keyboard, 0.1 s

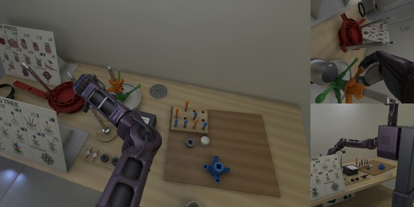R -273 565 467, 31 85 43, -85 4 53, 20, tips 13 23 104, 20 55 105, 5 55 105, -8 35 51, -19 33 46. Base. Camera 747, -4 83 56, 100 5 0

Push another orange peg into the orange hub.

> a5 r10 s8 j1 z8 thumb 0 1 0 index 0 -2 0 middle 0 -2 0
